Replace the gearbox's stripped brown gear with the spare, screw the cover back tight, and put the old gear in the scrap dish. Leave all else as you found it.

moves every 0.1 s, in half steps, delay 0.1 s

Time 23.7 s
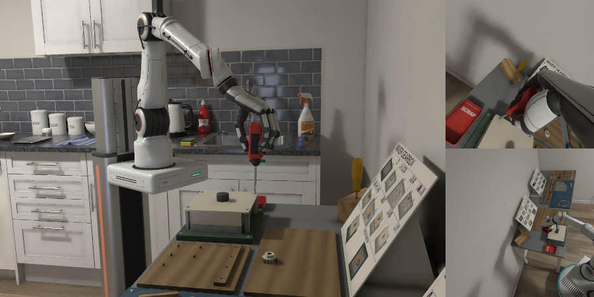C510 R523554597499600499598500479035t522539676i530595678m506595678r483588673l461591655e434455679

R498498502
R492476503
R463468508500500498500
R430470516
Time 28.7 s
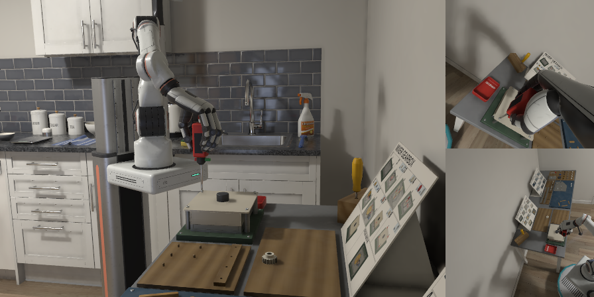C510 R479554605503600498598497480035t522539676i530596678m506595678r483588673l461591655e424455703

hold
hold
hold
hold
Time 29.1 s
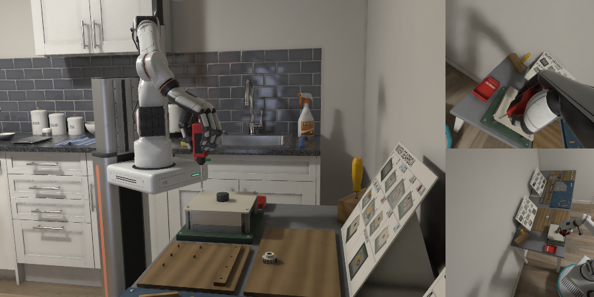C510 R479554605503600498598497480035t522539676i530596678m506595678r483588673l461591655e424455703

hold
R498490500
R495468489
R489466451
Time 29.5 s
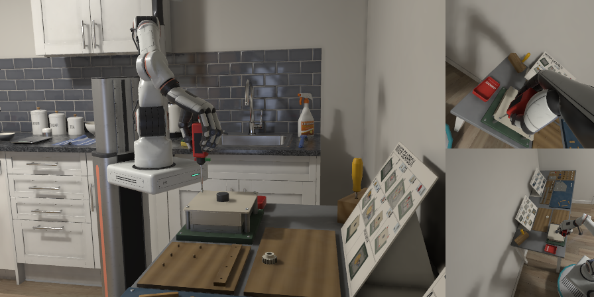C510 R479553605502600498598497480035t522539676i530595678m506595678r483588673l461591655e424455703

R479480413
R476494393500500498500
R474496392
R475496397
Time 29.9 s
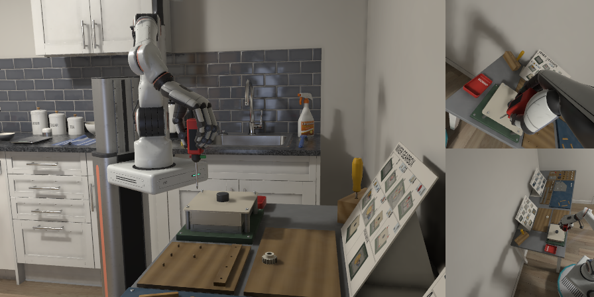C510 R476549589503600499598497480035t522539676i530595678m506595678r483588673l461591655e427454690

R477496401496502500500
R481500421
R487504450
R494502477
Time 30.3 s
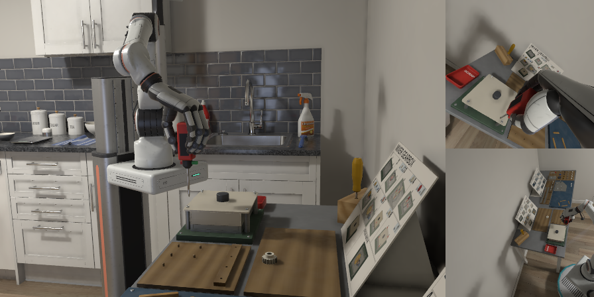C510 R471549569504600499598496480035t522539676i530595678m506595678r483588673l461591655e428456670

hold
hold
R500496502
hold
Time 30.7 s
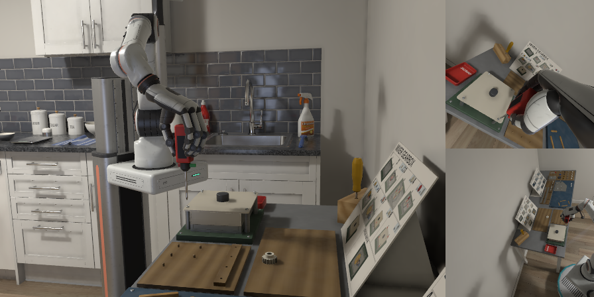C510 R470550565504600498598496479035t522539676i530595678m506595678r483588673l461591655e428457668

hold
R500496504
hold
hold
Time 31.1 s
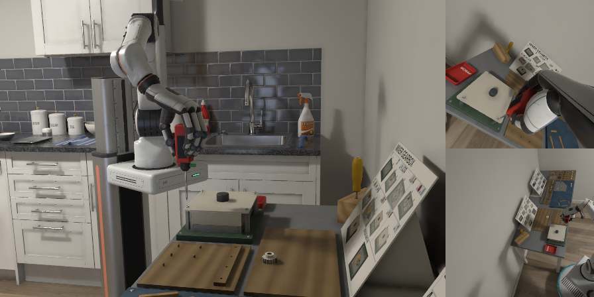C510 R470550565504600497598496479035t522539676i530595678m506595678r483588673l461591655e428457668

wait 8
R504496504
R506498505
R504504502
R502510502
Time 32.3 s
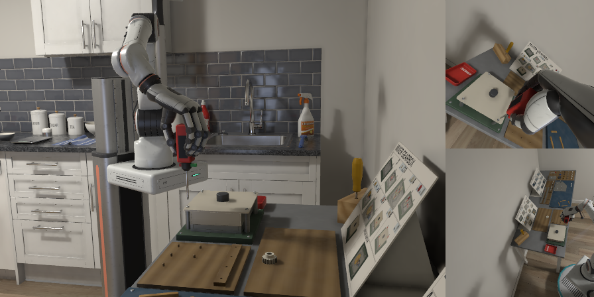C510 R471550566504600497598496479035t522539676i530595678m506595678r483588673l461591655e428457668

R500512502
R500512502
R498512502
R498514502
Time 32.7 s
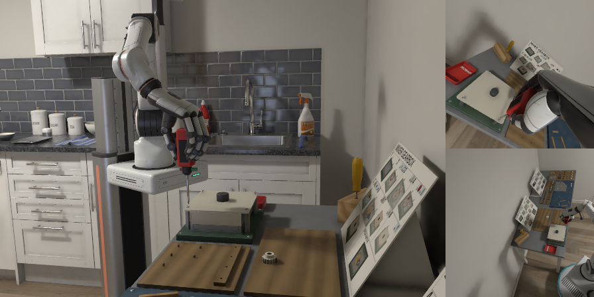C510 R471553566504600497598496479035t522539676i530595678m506595678r483588673l461591655e428457667

R500516502
R500520502
hold
hold
